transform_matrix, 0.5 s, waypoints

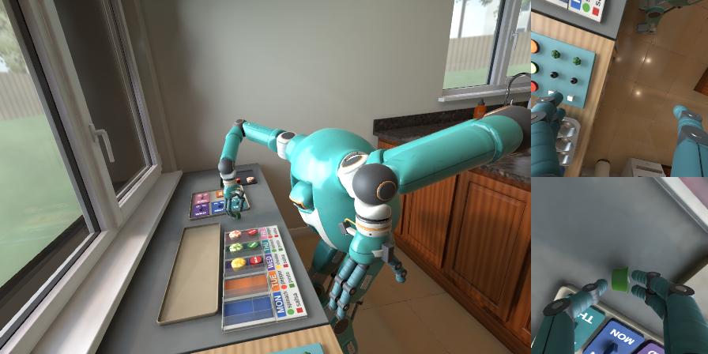R 346 -301 41, -6 -3 -100, 88 47 -7, 32, tips 0 -25 145, 12 25 146, -12 24 146. L 252 483 192, -1 2 -100, -100 -5 1, 126, tips 0 83 141, 12 -82 142, -12 -82 142. Base. Camera 558 800 604, -30 -89 -34, -93 35 -9
right matrix: -0.476 0.877 -0.065 0.346 0.880 0.475 -0.031 -0.301 0.004 -0.072 -0.997 0.041; gripper: 0.032; thumb: 0.000 -0.025 0.145; index: 0.012 0.025 0.146; middle: -0.012 0.024 0.146
left matrix: 0.048 -0.999 -0.006 0.252 -0.999 -0.048 0.019 0.483 -0.019 0.006 -1.000 0.192; gripper: 0.126; thumb: 0.000 0.083 0.141; index: 0.012 -0.082 0.142; middle: -0.012 -0.082 0.142
base: 0.000 0.000 0.000

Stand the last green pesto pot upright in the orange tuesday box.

right matrix: -0.475 0.878 -0.064 0.346 0.880 0.474 -0.030 -0.301 0.004 -0.071 -0.997 0.035; gripper: 0.024; thumb: 0.000 -0.022 0.146; index: 0.012 0.019 0.147; middle: -0.012 0.019 0.146
left matrix: 0.048 -0.999 -0.007 0.252 -0.999 -0.048 0.019 0.483 -0.019 0.006 -1.000 0.192; index: 0.012 -0.083 0.141; middle: -0.012 -0.083 0.142
